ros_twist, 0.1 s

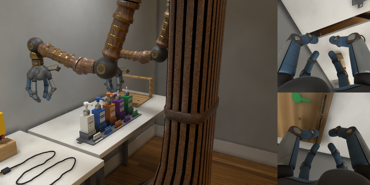R 608 -292 116, -1 1 -100, 46 89 1, 45, tips 0 -33 179, 33 0 179, 0 32 179, -32 0 179. L 615 363 235, 0 0 -100, -91 -43 0, 50, tips 0 35 178, 34 0 179, 0 -35 179, -35 0 179. Base. Camera -549 1271 698, 49 -82 -30, -86 -52 0

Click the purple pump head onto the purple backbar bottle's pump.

right_twist: {linear: {x: 0.123, y: -0.205, z: -0.093}, angular: {x: 0.04, y: -0.01, z: -0.53}}
right_gripper: {position: 0.045}
right_thumb: {thumb_x: 0.000, thumb_y: 0.000, thumb_z: 0.000}
right_index: {index_x: 0.000, index_y: 0.000, index_z: 0.000}
right_middle: {middle_x: 0.000, middle_y: 0.000, middle_z: 0.000}
right_ring: {ring_x: 0.000, ring_y: 0.000, ring_z: 0.000}
left_twist: {linear: {x: 0.000, y: 0.000, z: 0.000}, angular: {x: 0.00, y: 0.00, z: 0.00}}
left_gripper: {position: 0.051}
left_thumb: {thumb_x: 0.000, thumb_y: 0.000, thumb_z: 0.000}
left_index: {index_x: 0.000, index_y: 0.000, index_z: 0.000}
left_middle: {middle_x: 0.000, middle_y: 0.000, middle_z: 0.000}
left_ring: {ring_x: 0.000, ring_y: 0.000, ring_z: 0.000}
cmd_vel: {linear: {x: 0.000, y: 0.000}, angular: {z: 0.00}}
